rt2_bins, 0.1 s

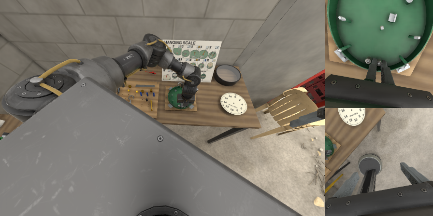R 422 -301 408, 0 0 -100, 0 -100 0, 110. L 498 122 26, 0 0 -100, 52 -85 0, 13. Base. Head 34 63. Camera 102 36 725, 37 26 -89, 56 -83 0

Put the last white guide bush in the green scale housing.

0 128 128 128 128 128 128 0 128 128 128 128 128 128 191 128 128 128 128 128
